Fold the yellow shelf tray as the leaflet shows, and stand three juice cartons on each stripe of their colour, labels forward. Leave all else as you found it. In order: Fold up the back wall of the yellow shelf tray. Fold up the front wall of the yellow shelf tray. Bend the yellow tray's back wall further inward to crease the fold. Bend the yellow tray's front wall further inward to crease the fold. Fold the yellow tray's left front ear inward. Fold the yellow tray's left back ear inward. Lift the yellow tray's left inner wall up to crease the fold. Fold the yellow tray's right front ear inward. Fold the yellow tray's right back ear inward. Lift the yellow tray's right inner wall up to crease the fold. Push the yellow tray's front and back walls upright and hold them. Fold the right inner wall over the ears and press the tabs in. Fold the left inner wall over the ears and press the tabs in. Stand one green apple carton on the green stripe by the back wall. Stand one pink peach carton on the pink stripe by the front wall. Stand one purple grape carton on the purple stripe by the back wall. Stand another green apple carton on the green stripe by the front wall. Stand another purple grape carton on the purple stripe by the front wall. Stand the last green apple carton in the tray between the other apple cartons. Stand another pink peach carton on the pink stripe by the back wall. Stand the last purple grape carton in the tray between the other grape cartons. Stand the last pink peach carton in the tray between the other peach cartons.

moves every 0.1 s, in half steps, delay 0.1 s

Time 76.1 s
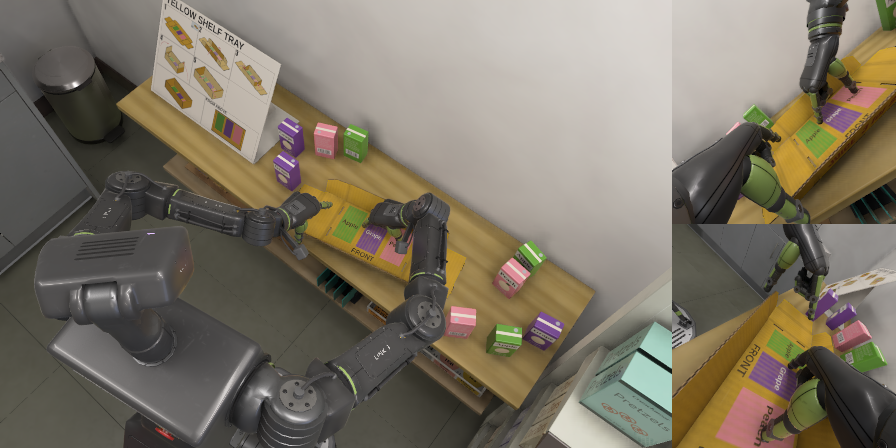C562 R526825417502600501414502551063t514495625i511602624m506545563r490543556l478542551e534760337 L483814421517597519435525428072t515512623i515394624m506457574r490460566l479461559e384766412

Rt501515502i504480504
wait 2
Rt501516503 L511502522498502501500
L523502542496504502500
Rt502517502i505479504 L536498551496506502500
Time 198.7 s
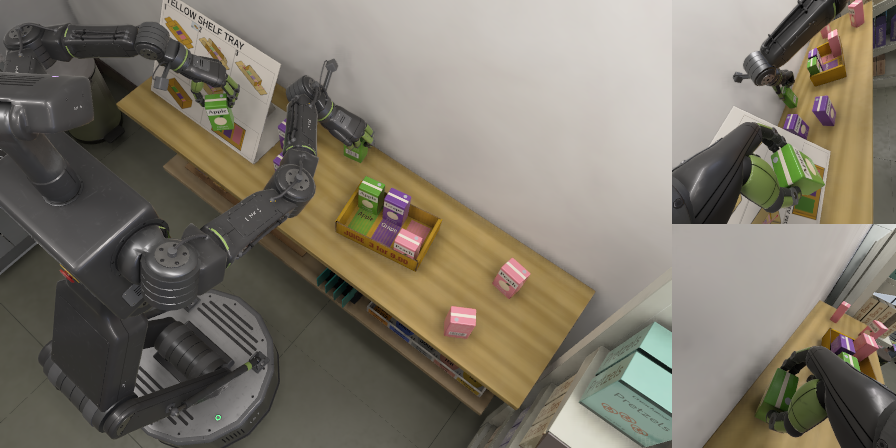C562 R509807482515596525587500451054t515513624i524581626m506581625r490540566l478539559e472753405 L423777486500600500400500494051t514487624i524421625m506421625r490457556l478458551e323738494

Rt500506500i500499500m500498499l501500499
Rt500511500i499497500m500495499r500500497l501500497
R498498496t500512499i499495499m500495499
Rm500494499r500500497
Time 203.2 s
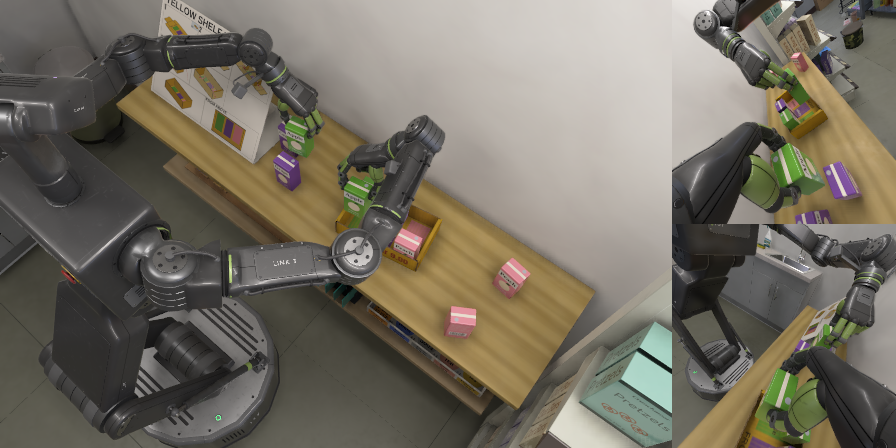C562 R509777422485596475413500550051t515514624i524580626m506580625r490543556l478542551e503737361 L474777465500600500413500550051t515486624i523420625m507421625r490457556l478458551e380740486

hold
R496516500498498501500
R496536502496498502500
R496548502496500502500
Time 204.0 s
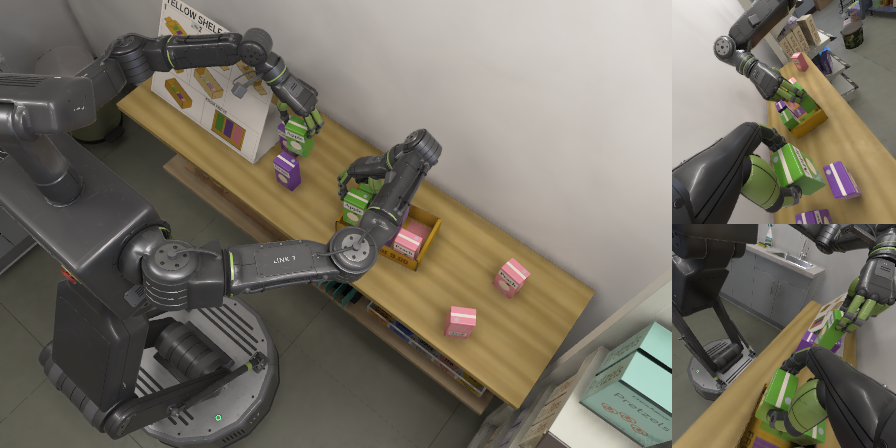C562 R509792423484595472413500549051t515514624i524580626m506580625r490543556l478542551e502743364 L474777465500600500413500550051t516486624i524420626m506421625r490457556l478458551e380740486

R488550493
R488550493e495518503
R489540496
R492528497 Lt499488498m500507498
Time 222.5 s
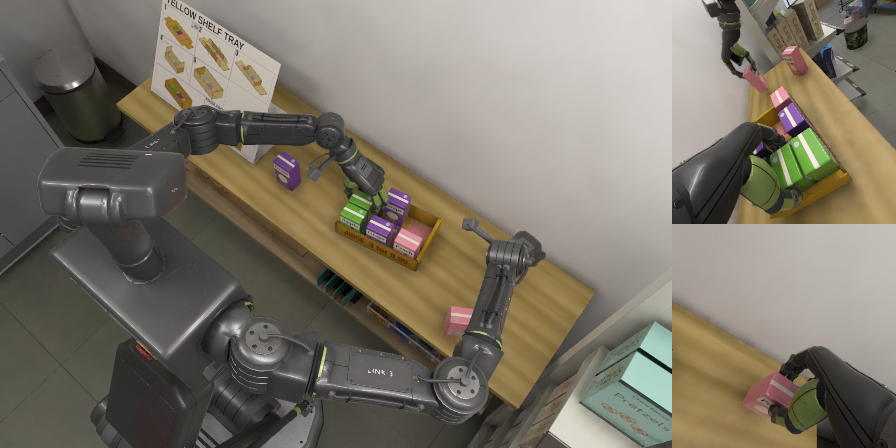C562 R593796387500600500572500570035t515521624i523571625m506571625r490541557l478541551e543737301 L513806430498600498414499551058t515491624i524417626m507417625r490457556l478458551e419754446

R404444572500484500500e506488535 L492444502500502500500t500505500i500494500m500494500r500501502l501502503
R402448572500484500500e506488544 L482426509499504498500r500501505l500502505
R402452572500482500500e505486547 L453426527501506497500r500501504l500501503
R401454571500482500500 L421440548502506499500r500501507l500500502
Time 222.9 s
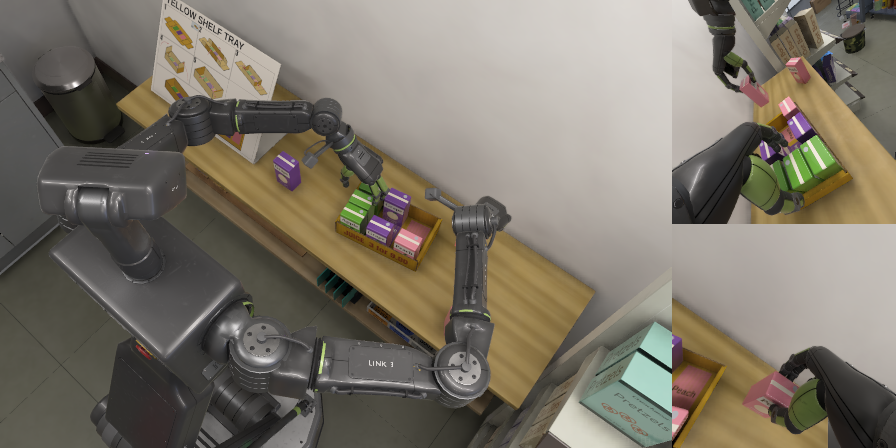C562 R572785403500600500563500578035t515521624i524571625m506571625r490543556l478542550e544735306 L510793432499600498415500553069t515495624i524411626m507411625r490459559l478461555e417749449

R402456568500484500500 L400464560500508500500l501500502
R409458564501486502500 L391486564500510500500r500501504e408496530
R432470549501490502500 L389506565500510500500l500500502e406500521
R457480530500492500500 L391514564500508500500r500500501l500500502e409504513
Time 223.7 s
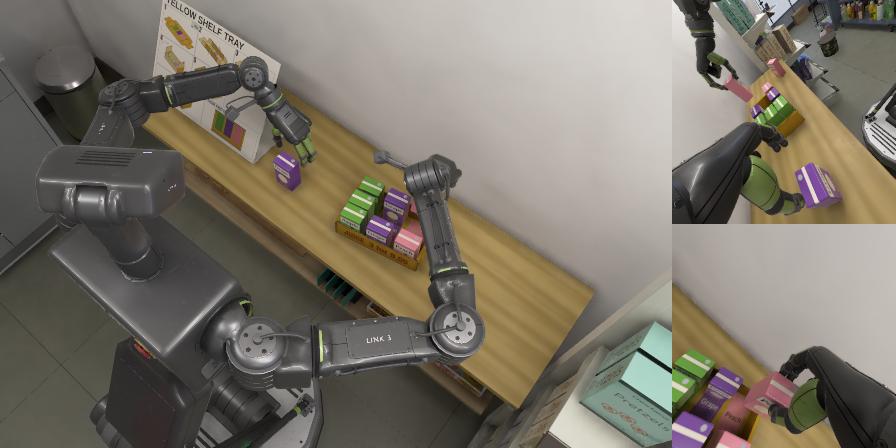C562 R549775420500600500551500586035t515521624i524571625m506571625r490543556l478542550e544732322 L468792458500600500422500563070t515496624i524411626m507411625r490460566l478461559e379748459

L481504511
L495502503
R499496498
hold
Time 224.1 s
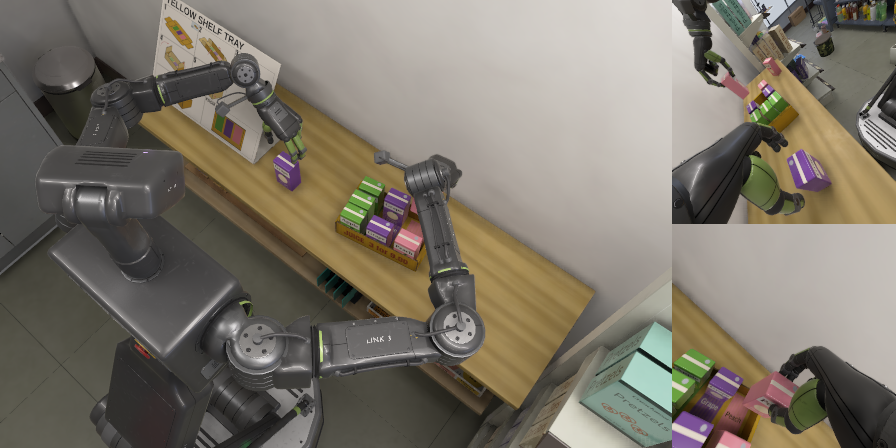C562 R549776420500600500551500586035t515521624i524571625m506571625r490543556l478542550e544732322 L464793461500600500423500564070t515496624i524411626m507411625r490460566l478461560e375748459

hold
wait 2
R501496497
L501498497
hold
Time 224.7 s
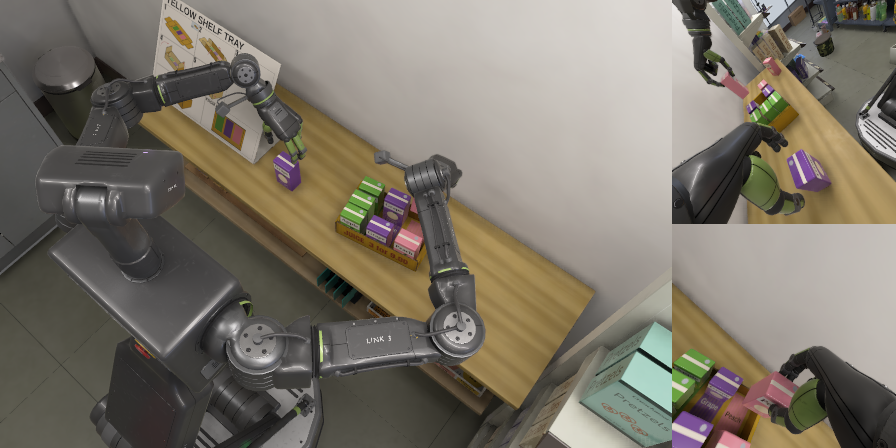C562 R549775420500600500551500586035t515521624i524571625m506571625r490543556l478542550e544732322 L464793461500600500423500564070t515496624i524411626m507411625r490460566l478461560e375748459

hold
hold
R495514504499498498500 L503518492
R493534512498496496500 L509538487t500495500i500503499m500505500
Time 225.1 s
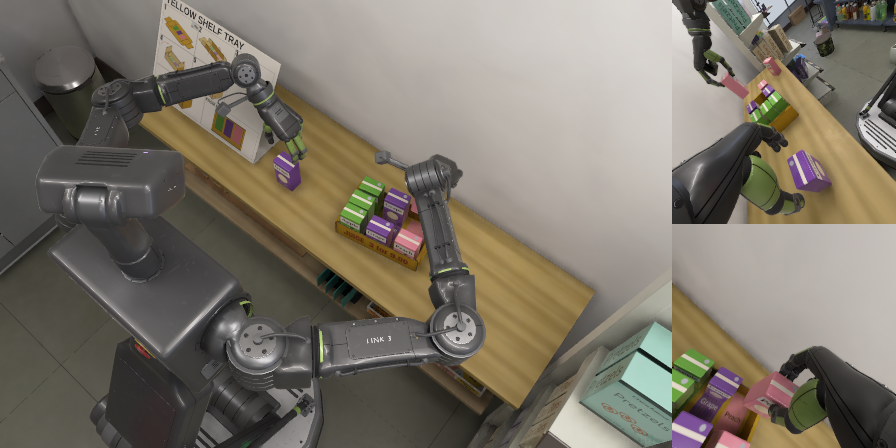C562 R549776420500600500551500586035t515521624i524571625m506571625r490543556l478542550e544732322 L464793461500600500423500564070t515496624i524411626m507411625r490460566l478461560e375748459

R494550510 L508548489
R496554502 L502548495t500495500i500504500m500505500
R496550497 L498538496t500495500i500506500m500505500
R499544498 L498524496i500506500m500505500
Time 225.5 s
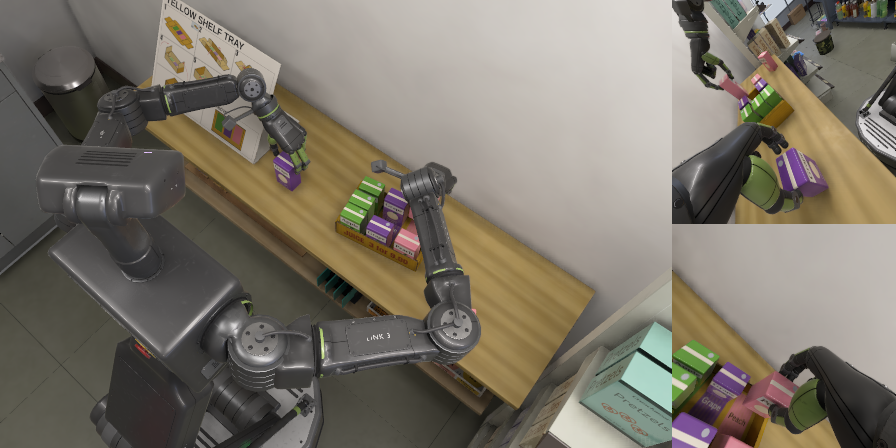C562 R548787422501600499550500587035t515521624i524571625m506571625r490543556l478542550e543736324 L466804459499600500423500564061t515491624i524414625m507416625r490460566l478461560e377752457

R503548501 L498510496t500501500i500505500m500505500
R506554504 Li500505500m500505500
R508552503t500510499i500494499e495518512 L499498498i500505500m500500501
R505544502 Li500505500m500499500
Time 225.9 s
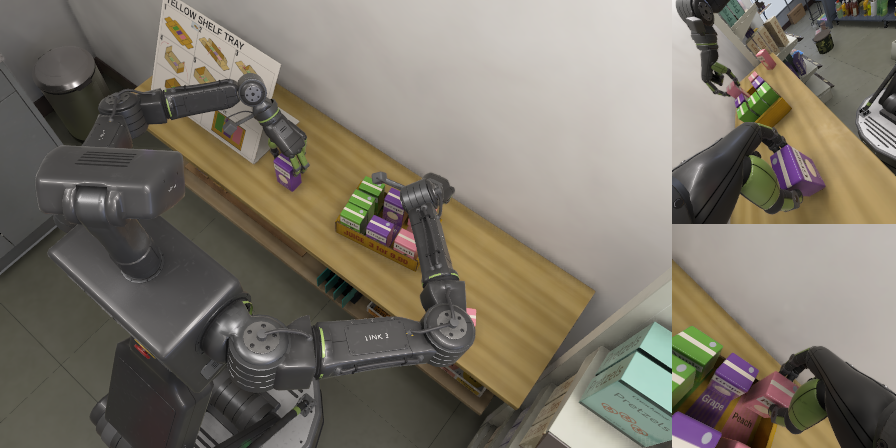C562 R549799423501600499550500587035t515521624i524571625m506571625r490543556l478542550e542742325 L466806459500600500423500564055t515492624i524421625m507422625r490460566l478461560e377754457

R503530501 Lt500498500i499500500m500501500
R499518498 Lt500493500i499501500m500503499r500500499l501500499
R499506498 Lt501489500i499504500m500505499r500500497l501500497
Lt501488499i500506499m500506499
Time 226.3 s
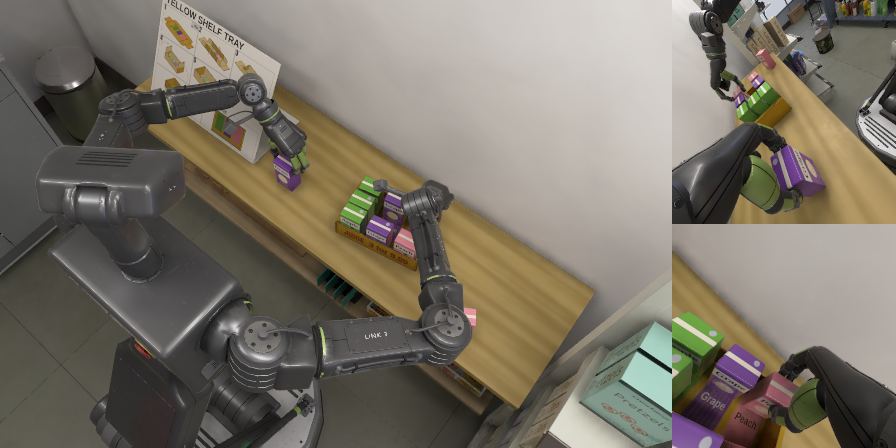C562 R550805423501600499549500587035t515520624i524570625m506571625r490543556l478542550e541744326 L466806459500600500423500564054t515491624i523422625m507422625r490460566l479461560e377754457

Lr500500497l501500497
Lt500488499i500508499m499507499r500500497l500500498
R499500498t500508498i500496499m500497499 L499496498l500500498
Rt500503500i500499500m500499500 L499486498r500500497l500500498
R497500499t500499500i500501500m500501500 L501474497i499506499m500505499r500500497l500499498
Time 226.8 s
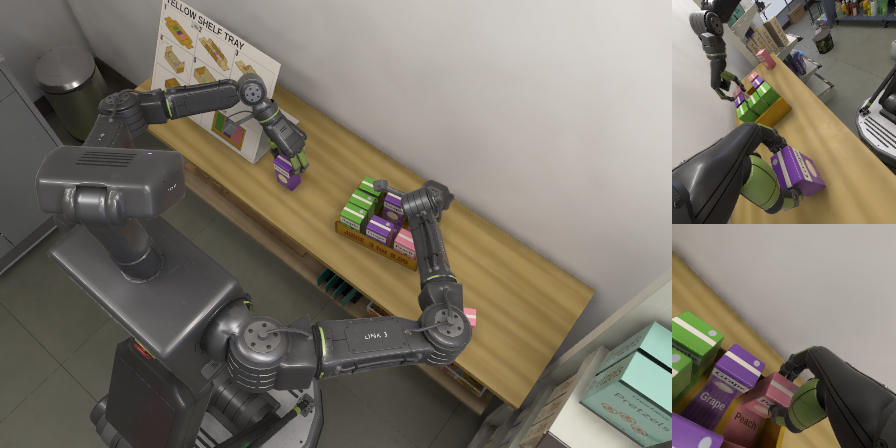C562 R550805423501600499550500587035t515520624i524570625m506571625r490543556l478542550e541745326 L466806459500600500423500564050t515489624i524424625m506424625r491460561l479461555e377754457

Rt500497500i500504500m500504500 L506452495e504476509
Rt500497500i500505500m500505500 L515432490500498500500r499499498l500499498
R499488498 L534418479500494500500
R500472496500502500500t500495500i500506500m500506500r500499501l500499501 L557416466500494500500
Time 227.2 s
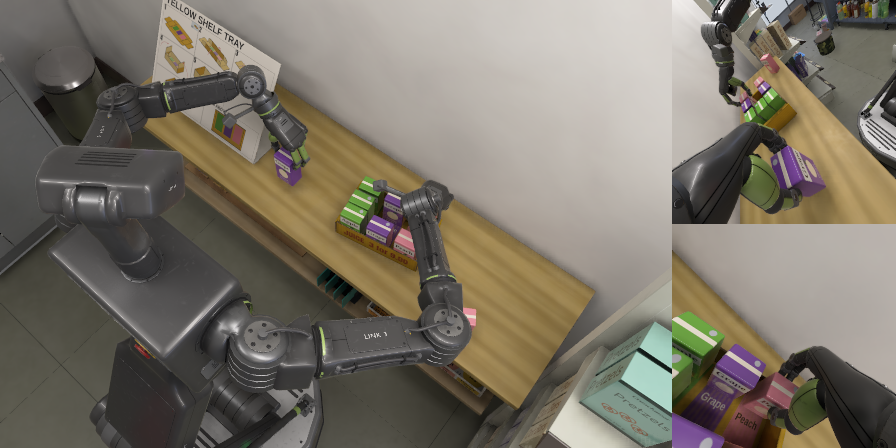C562 R550806423502600499550500587042t515517624i524574625m506574625r490543556l478542550e541745326 L467797458500600500422500563050t514489624i523424625m506424625r490460558l479460553e378750458

R504452485500510500500t500488500i500514500m500514500r500499502l501497503 L574420455500494500500r500499499l500499499
R507442468500522500500r500498506l500499504 L583430451500492500500
R514440438500536500500r500499504l501498504 L590442447502492499500e584474495
R520444408500548500500r500497504l501499505 L594450443501494497500r500499499l500500499e592472488
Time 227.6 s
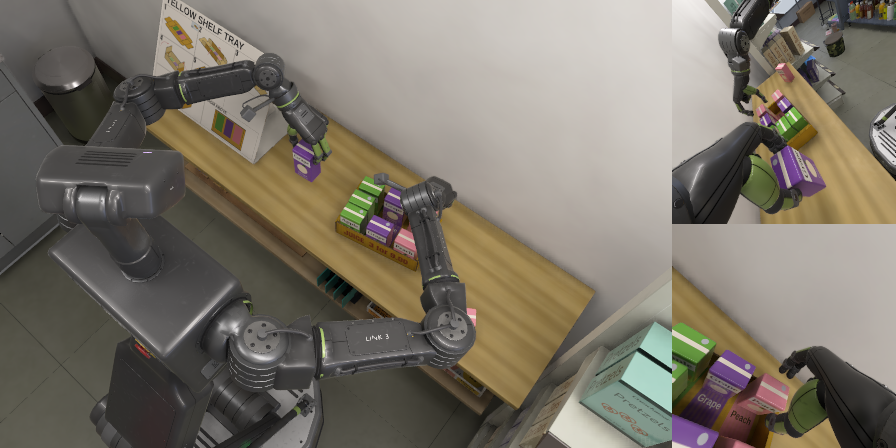C562 R551797420501600499557500582065t515507625i524586626m506587626r490542558l478540553e543742323 L482781450499600500419499559050t514489624i523424625m506424625r490459557l478458552e391744459

R524456390501554502500r500499505 L595462440499494498500e595474480
R526466385501556502500l500501503 L598472441500492500500
R525478383500556500500r500501503l500500502e498480428 L599484443502492499500
R525486383498556501500 L596494442501494497500
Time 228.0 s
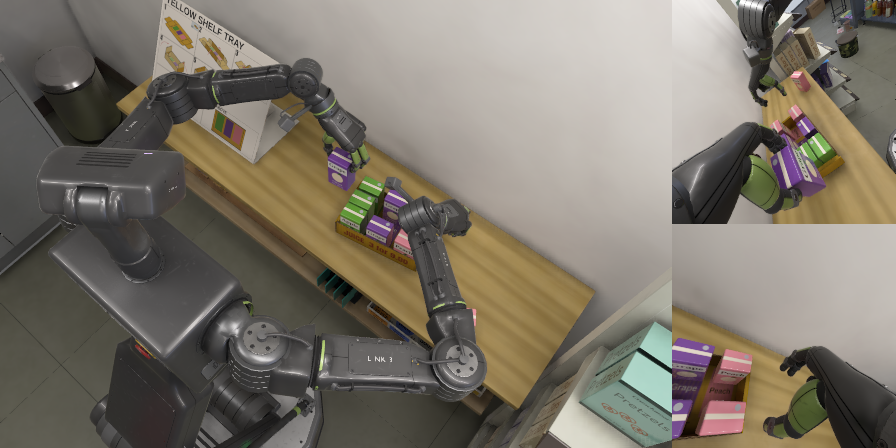C562 R556787398501600500584499554070t515504624i524589625m506589625r490540565l479539558e544737307 L504773437499600500416499555050t514489624i523424625m506424625r490458556l478458551e411738455

R525496383498556501500 L592506446501494497500
R524506381498556501500 L581514452501494497500
R523518388500554500500 L557516466
R521526401500550500500 L532514480500496500500
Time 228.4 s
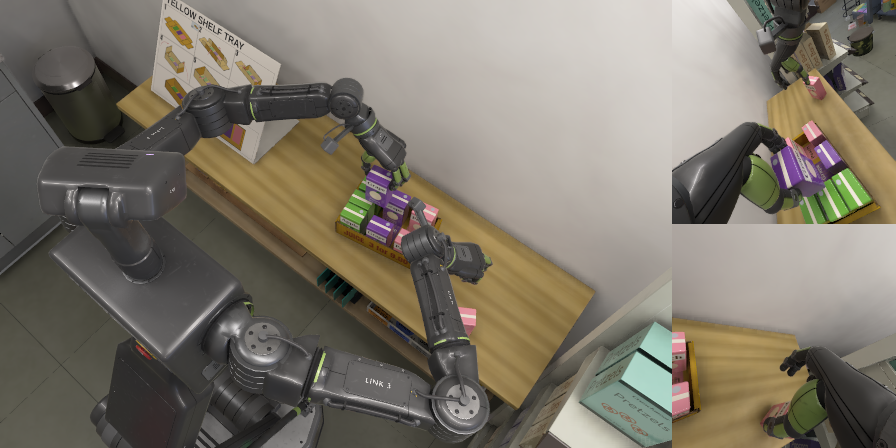C562 R562787372500600500599500515070t515504624i524589625m506589625r490540566l479539559e542734291 L525774424499600500414500551050t514489624i523424625m506424625r490458556l478458551e431737444

R512524429498536501500 L510506493500498500500
R506518457498522501500 L500500500
R500508482 L496498502501500497500
hold
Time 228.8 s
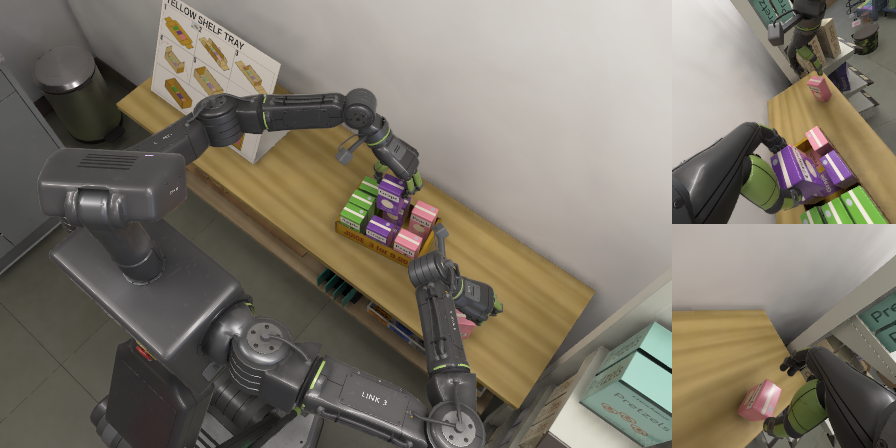C562 R566792356500600501599500487070t515504624i524589625m506589625r490540566l479539559e539733283 L530776422499600500413499550050t514489624i523424625m506424625r490458556l478458551e435737440

R497498499499500498500
hold
R497498499500500500500
hold
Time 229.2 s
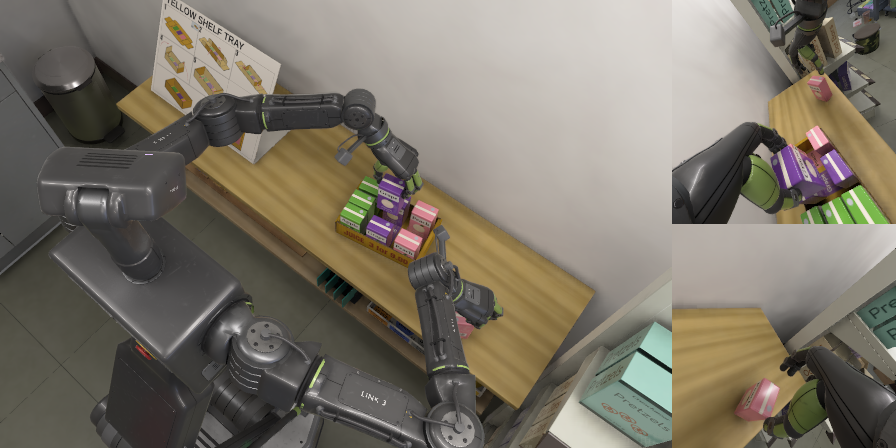C562 R566793355500600500599500486070t515504624i524589625m506589625r490540566l479539559e539734283 L530777422500600500413500549050t514489624i523424625m506424625r490458556l478458551e435738440

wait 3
R496496502 L496494500
L494494501
hold
hold
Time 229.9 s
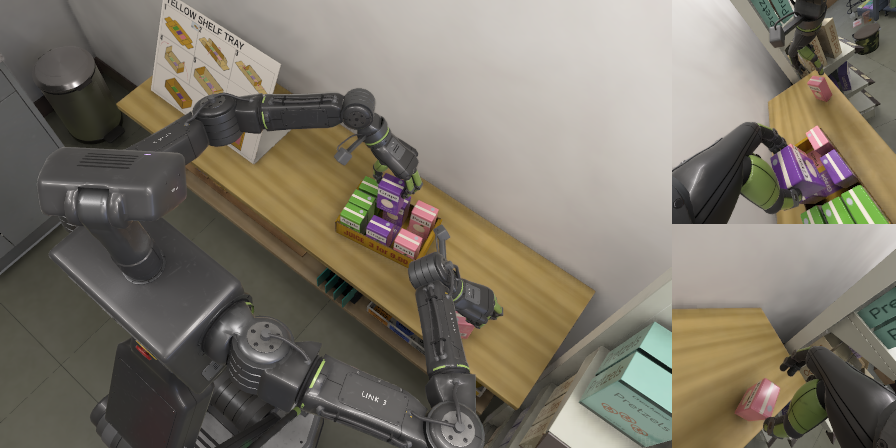C562 R566793355500600500599500486070t515504624i524589625m506589625r490540566l479539559e539734283 L529776422500600500413500549050t514489624i523424625m506424625r490458556l478458551e435738440

hold
R494518501 L499504489
R490540503t500505500i499495500m500495500 L502512481502502499500
R492548502500498500500 L502520486
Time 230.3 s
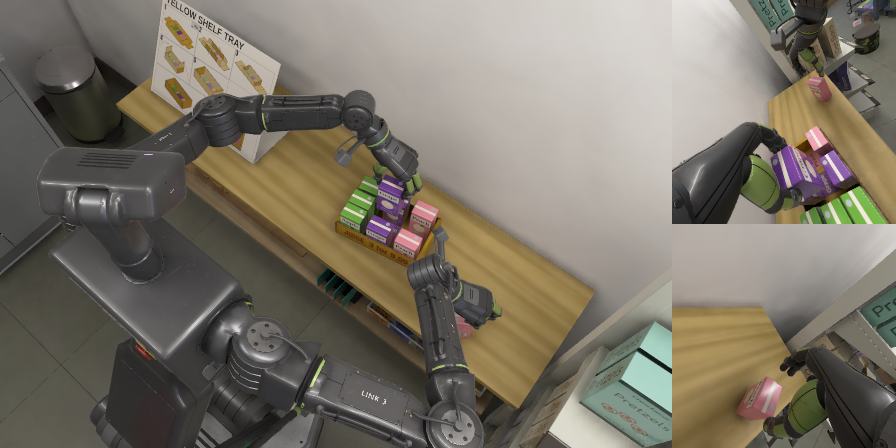C562 R566796356500600500599500486070t515504624i524589625m506589625r490540566l479539559e539734283 L530777421500600500413500550050t514489624i523424625m506424625r490458556l478459551e435738440

R496546500i500495500m500495500 L499524494
R496536500t500504500i500495500m500495500e503506510 L497532499e502510495
R496524500t500504500i500495500m500495500 L496540500
Rt500504500i500495500m500495500 L494548501
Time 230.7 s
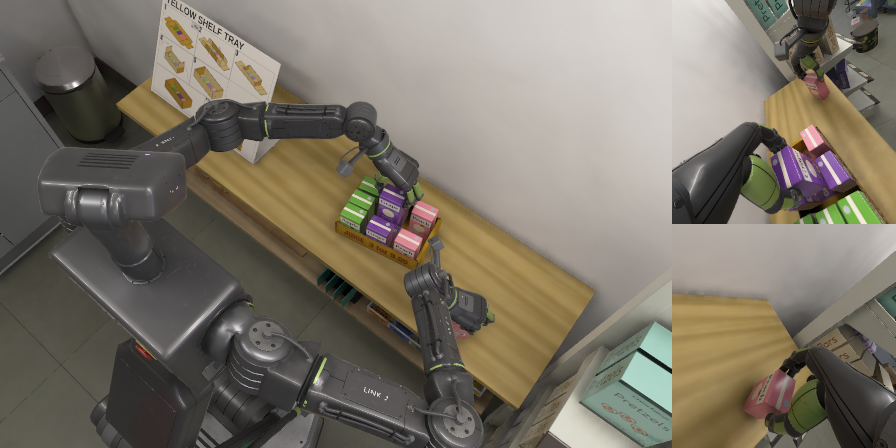C562 R565805356500600500599500486057t515510624i524582625m506582625r490540566l479539559e539737285 L530784419500600501414500550050t514489624i523424625m506424625r490458556l478458551e435740439

R496502500t500504500i500495500m500495500 L496552500
Rt500501500i500499500m500499500 L496554497
Rt501506500i500498500m500498500r500500499l500501499 L497554499502500499500e505518488
Rt501511499i500497500m500496499r500500497l501500497 L496548500e505508493
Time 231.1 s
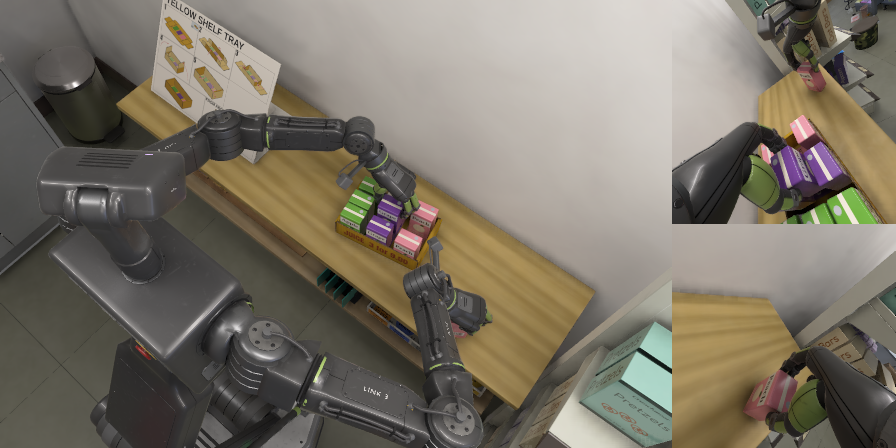C562 R565806356500600500599500486054t515511625i524579625m506579626r490540566l479539559e539737285 L530797419500600501413500550050t514489624i523424625m506424625r490458556l478458551e435747437

Rt501512499i499496500l501501497 L496538500e506502495
Rt501513498i499494499m500494498r500500497 L497526499e506498495
Ri499493499m500493499r500500497l501500498 L497512499e506498495
Rt500512499i500493499l500500498 L497502499e505500496
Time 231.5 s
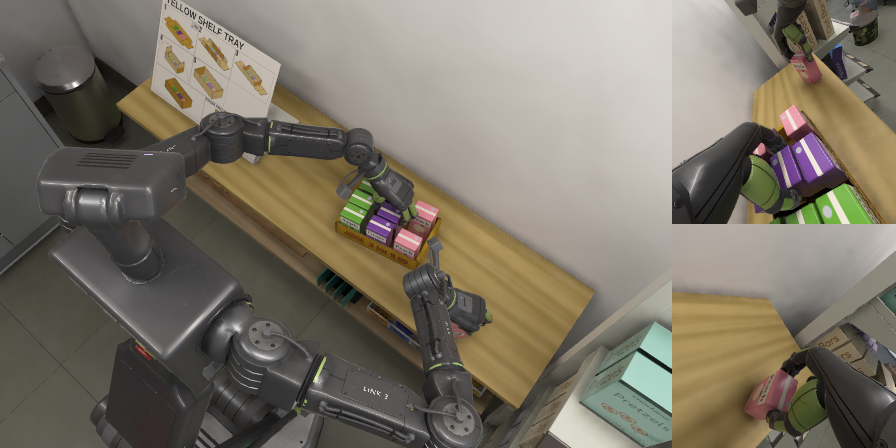C562 R565806356500600500599500486051t515513624i523579625m506579625r490540562l479540556e539737285 L530805420500600501413500550050t514489624i523424625m506424625r490458556l478458551e435748437

Rr500500497l500500498 Le505500496
L496498500
Rr500501497l500501498
hold
hold
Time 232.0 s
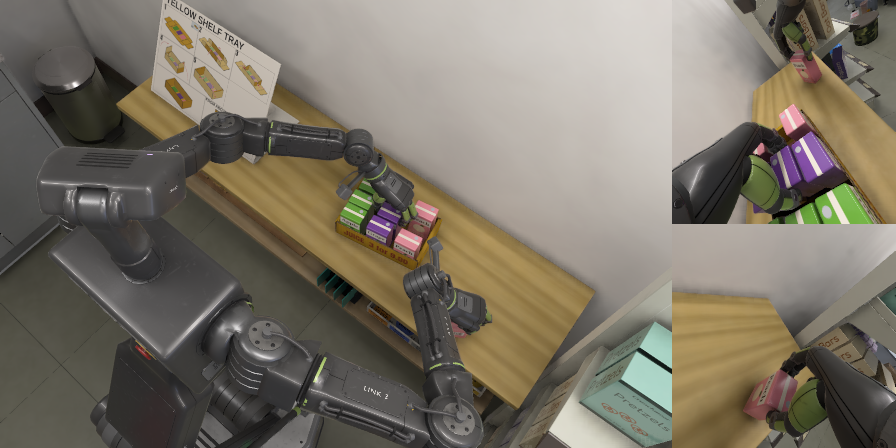C562 R565806356500600500599500486051t515513624i524578625m506578625r490541558l479540553e539737285 L530806420500600501413500550050t514489624i523424625m506424625r490458556l478458551e435748436

R497486499r499501498l500501498 L496500500t500494500i500503500m500503500
R497472499500498500500 Lt501500500i500501500m500501500
R496460502500482500500 Lt500502500i500498500m500498500
R496454506500464500500r500502499 Lt500504500i500496500m500496500
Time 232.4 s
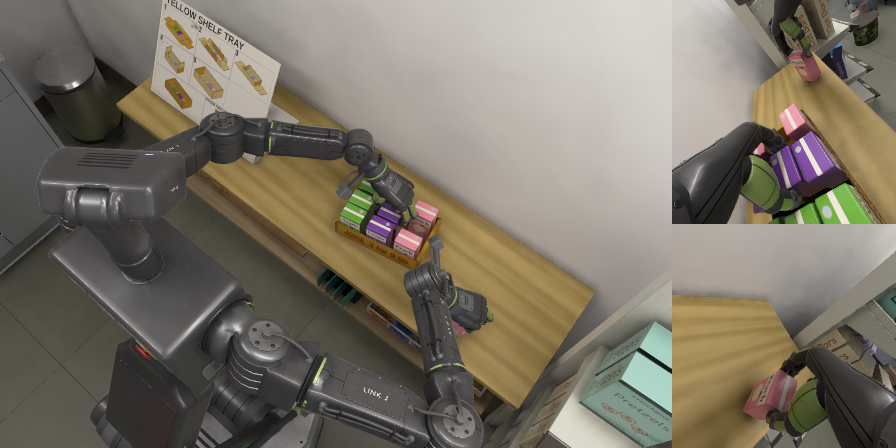C562 R565803356500600500599500489051t515513624i524578625m506578626r490542556l478541551e539736285 L530806420501600501413500550052t514491624i523424625m506424625r490458556l478459551e435748437

R493448512500448500500 L495488498t500504500i500495500m500495500
R489442519502440499500 L496470500t500503500
R486442527502436499500 L487446506500494500500t500499500i500496500m500496500r500501502l500501501
R485444534500434500500 L469432515500486500500t501497500m500497500r500501504l500501504
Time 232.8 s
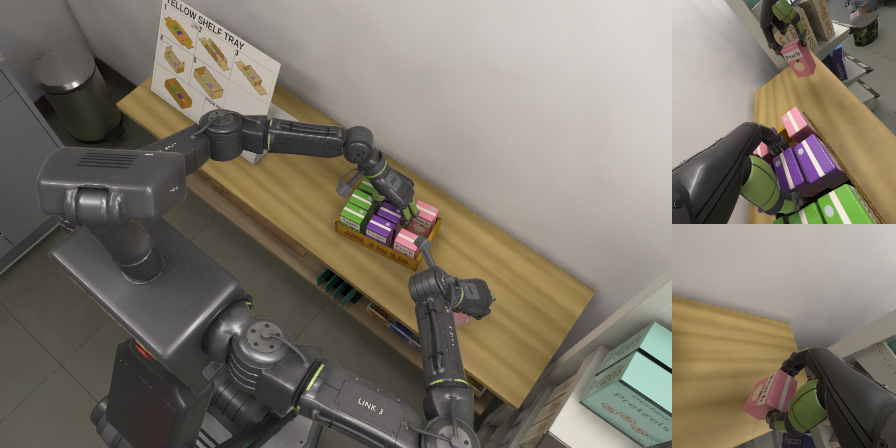C562 R564792359500600500596500529051t515513624i524578625m506578626r490543556l478541551e536731277 L530802420500600501413500550061t514494624i523419625m506418625r490458556l478459551e435746437

R484450539500432500500 L438432533499478498500i500498500l500501503e436458565
R481452543500434500500 L410444548497472499500r500501506l501501505e409460573
R478456546500434500500 L391456555497468499500t500499500r500501505
R479460548502434499500 L387464555498468501500r500501505l500500503
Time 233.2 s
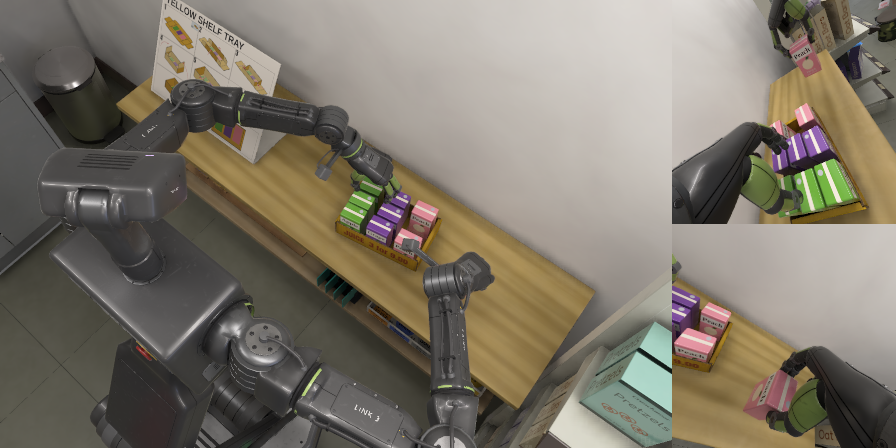C562 R560782368500600500570500571051t515513624i524578625m506578626r490543556l478541551e535729274 L515789428501600501406500533061t515492624i523416625m506416625r490460562l478460556e421738450

R479466548502434499500 L386472558498468501500r500500502l500500502
R478468551500434500500 L385478556498468501500r500500502e384480532
R476472552500434500500e523500551 L385482556499468503500
R475476554500432500500 L383484557499468503500l501500501
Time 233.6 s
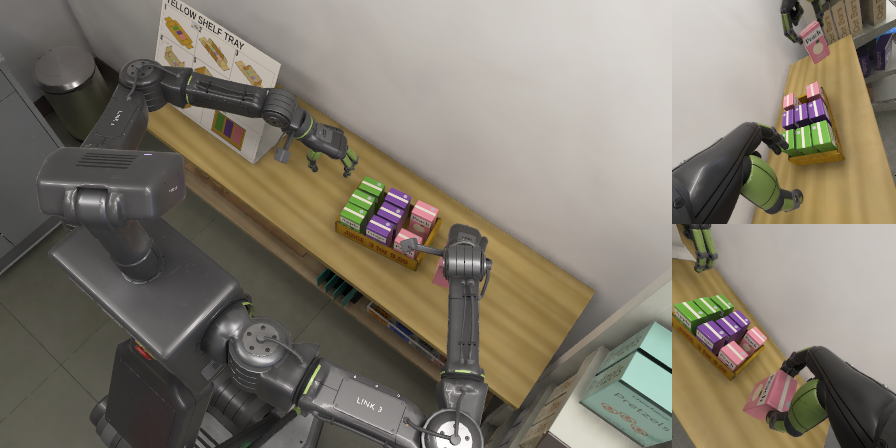C562 R556775379500600500527500596051t515513624i524578625m506578626r490543556l478541551e538729280 L490783441501600501400501509060t515491624i523416625m506416625r490460566l478460558e395733461

R475480554500432500500 L383486557500468500500
R474484555502434499500 L383490557500468500500
R474488557502434499500 L380490556499468503500
R474492557500434500500 L380490554498468501500
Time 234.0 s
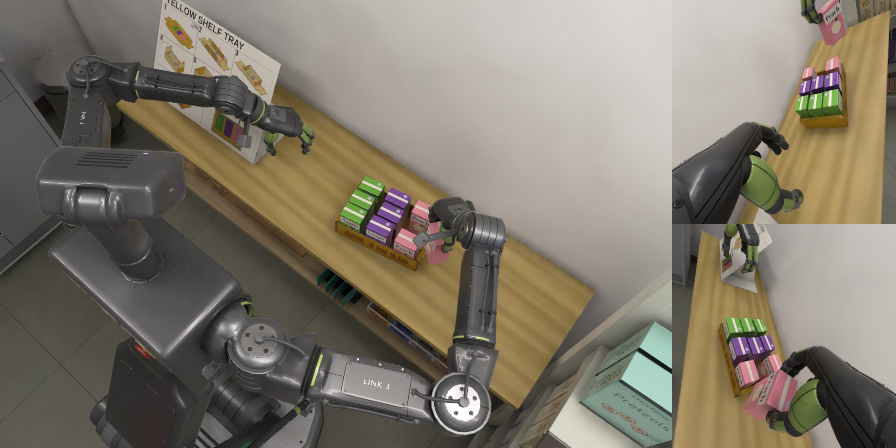C562 R551772392500600500477500597051t515513624i524578625m506578626r490543556l478541551e543730294 L465781453501600501401501484060t515491624i523416625m506416625r490460566l479460559e368731461

R474498557500434500500 L382492551498468501500
R474504557502434499500e503506606 L381492552501468502500
R476510552502436499500e495504605 L380492550501468502500
R480514545499442498500e488504604 L380494545498468501500
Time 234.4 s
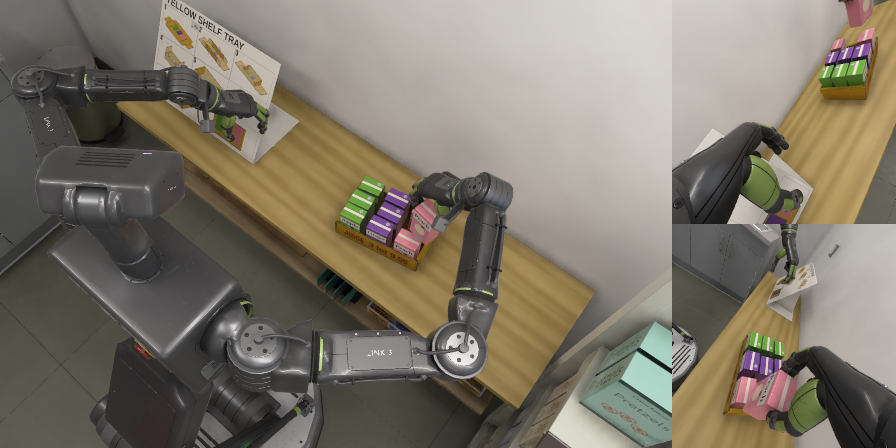C562 R546772405499600500433499574051t515513624i524578625m506578626r490543556l478541551e545733315 L439779465500600501408500460060t515491624i523416625m506416625r490460566l479460559e343729452

R484512532499456498500 L382496537498468501500
R491508518502472499500 L390496529500472500500
R496502506502488499500 L419494513500480500500
R499500498 L451494500501486502500
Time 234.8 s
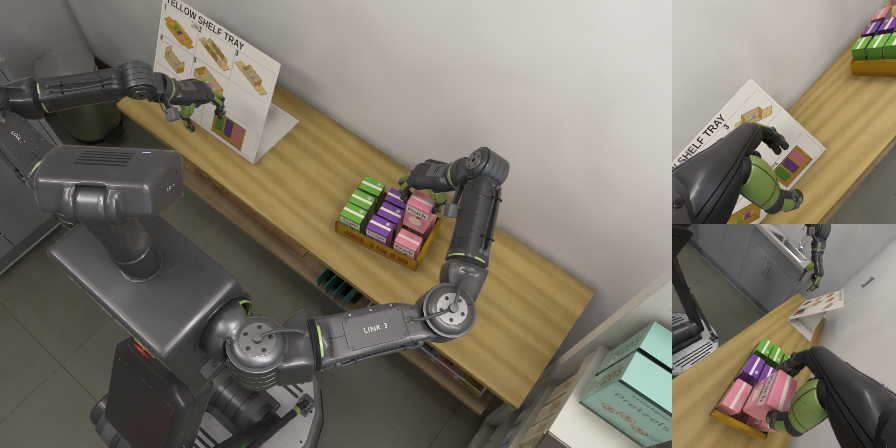C562 R543775411500600500414500551051t515513624i524578625m506578626r490543556l478541551e542734332 L415779474501600500419500441060t515491624i523416625m506416625r490460566l479460559e323725437

L476496496
R503498496500500500500 L495498498
R502498499t502513499 L502498499500500500500
hold
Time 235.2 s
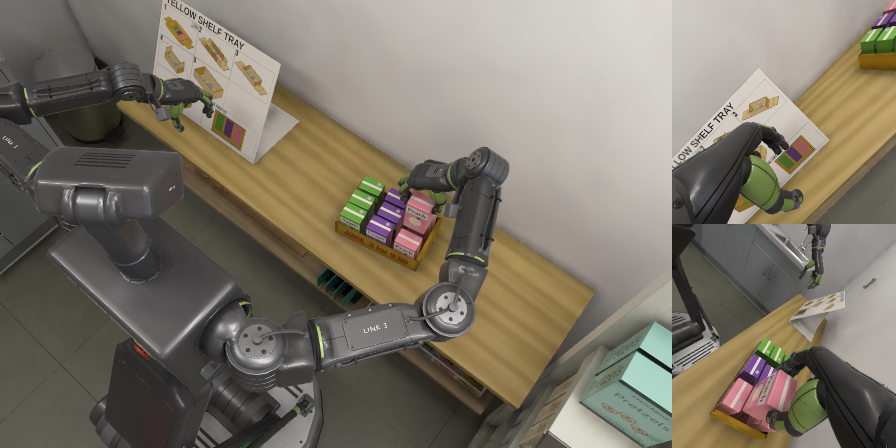C562 R544775411500600500414500551051t515513624i524578625m506578626r490543556l478541551e542734333 L410778473500600500422500437060t515491624i523416625m506416625r490460566l479460559e319724432

hold
L498498496
hold
hold
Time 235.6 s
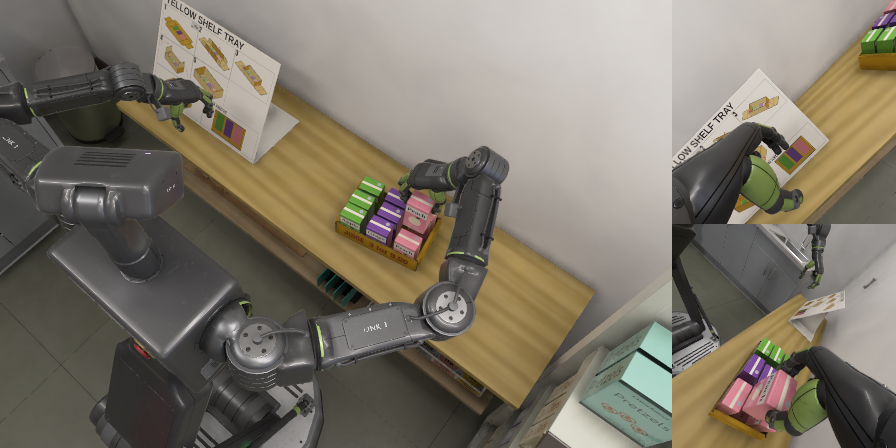C562 R544775412500600500414500551051t516513625i524578625m506578626r490543556l478541551e542734333 L410778473500600500422500437060t515491624i523416625m506416625r490460566l479460559e319724432

hold
hold
R500498496t500513498 L501498497
R502498495 L503498496
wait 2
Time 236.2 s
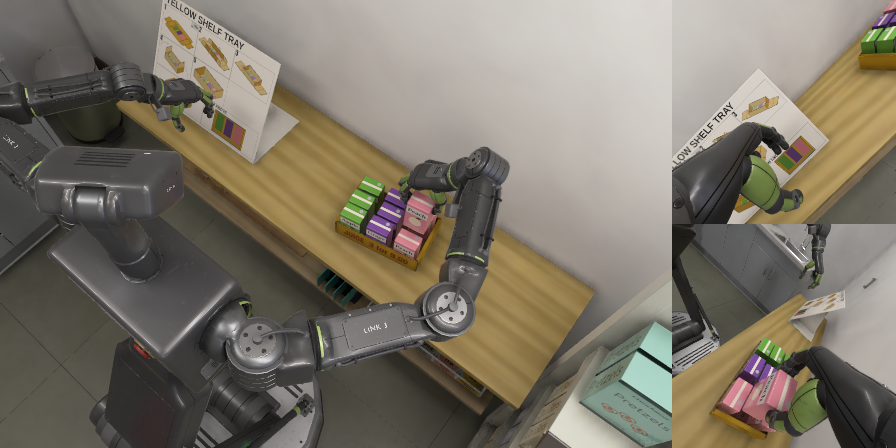C562 R544776411500600500414500551051t516513624i524578625m506578626r490543556l478541551e542734333 L411779473500600500422500437060t515491624i523416625m506416625r490460566l479460559e319724432

hold
R499508503502498499500
R498518510504496498500
R497524508
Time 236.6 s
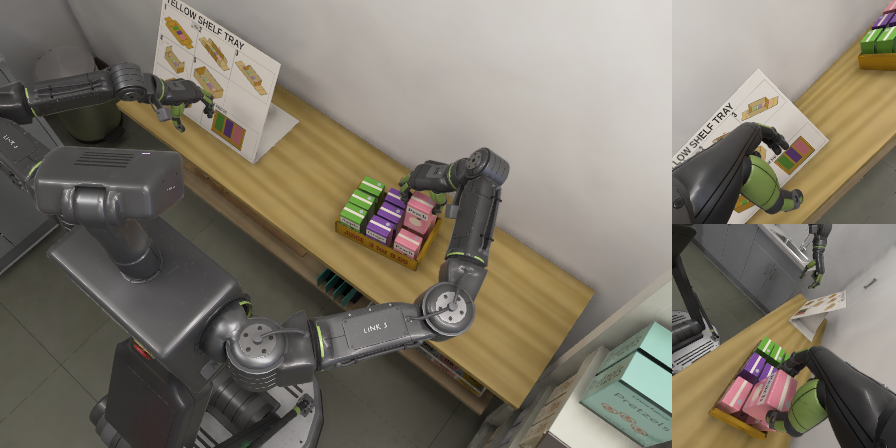C562 R544777412500600501413500550051t516513624i524578625m506578626r490543556l478541551e542735333 L411779473500600500422500437060t515491624i523416625m506416625r490460566l479460559e319724433

R499526503
R499534498
R498540496
R500548496
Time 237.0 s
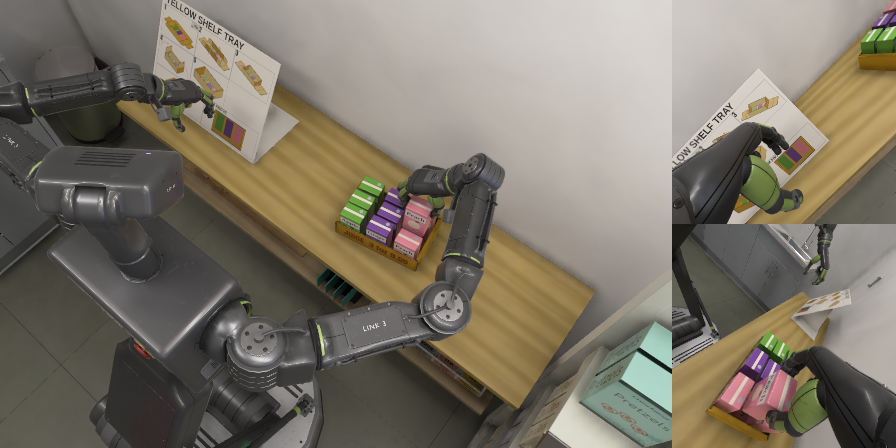C562 R544784413501600501413500549051t516513624i524578625m506578626r490543556l478541551e541738334 L411779473500600500422500437060t515491624i523416625m506416625r490460566l479460559e319724433

R501552497501500497500t499512499m500494498
R503554496e495518503
R504554494e495516504
R504548494
